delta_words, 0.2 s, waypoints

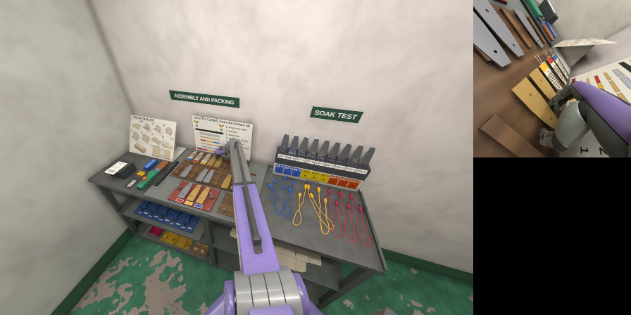R -118 783 966, 3 96 29, -95 -7 31, 45, tips 15 17 122, 24 77 123, 7 78 123, -9 31 78, -19 32 70. Base. Camera 1618, 0 62 78, 100 0 0

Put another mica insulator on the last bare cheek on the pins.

R left 3 near 7 tipnear 2 open 1t501500500i500500500m500500500r500500500l500500501 B500500500
